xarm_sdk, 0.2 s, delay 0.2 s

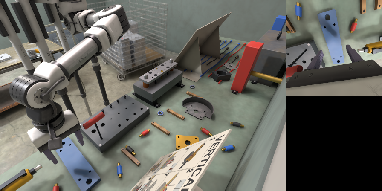R 612 -473 922, -1 0 -100, -28 -96 0, 74. Base. Camera 966 -596 1343, -41 67 -62, 87 48 -5
arm.set_servo_cartesian([611.8, -473.3, 922.4, -180.0, 0.5, -16.3])
arm.set_gripper_position(575)
base.move(0.0, 0.0, 0.0)

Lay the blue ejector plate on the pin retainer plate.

arm.set_servo_cartesian([612.2, -473.7, 916.8, -180.1, 0.4, -16.2])
base.move(-0.1, 0.0, 0.0)
